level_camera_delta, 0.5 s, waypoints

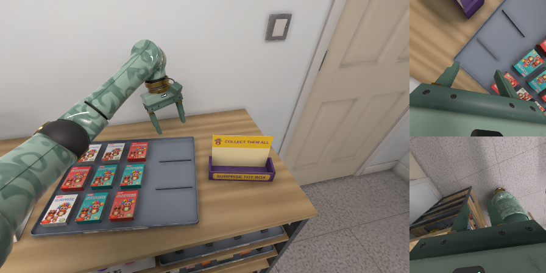R 460 410 146, 0 100 1, 8 0 -100, 39. L -110 384 500, 18 98 -12, -81 8 -58, 78. Base. Head 22 41. Camera 507, 0 66 75, 100 0 0

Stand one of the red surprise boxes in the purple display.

R500500500 L367550507491560507500 B500500500
